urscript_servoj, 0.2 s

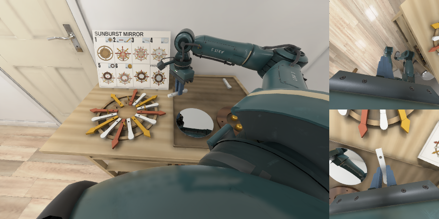R joints 94 76 -85 114 -86 98 -42, 390 -359 877, 0 0 -100, 98 -18 0, 13. L joints 135 63 -109 125 -61 96 -122, 328 247 975, -1 -1 -100, -3 -100 1, 0. Torso joints 260. Base. Head -37 46. Camera 93 -49 1189, 56 -42 -72, -61 -80 0
servoj([1.6392, 1.3301, -1.4811, 1.9819, -1.4925, 1.7046, -0.7360]) # right
rq_move(225) # right
servoj([2.3511, 1.1027, -1.9097, 2.1770, -1.0665, 1.6793, -2.1226]) # left
rq_move(255) # left
set_torso([0.260])
set_base([0.000, 0.000, 0.0000])
set_head([-0.6502, 0.7990])

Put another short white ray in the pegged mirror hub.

servoj([1.6201, 1.2030, -1.4641, 1.9406, -1.4980, 1.7048, -1.0004]) # right
rq_move(255) # right
rq_move(254) # left
set_base([0.000, 0.000, 0.0001])
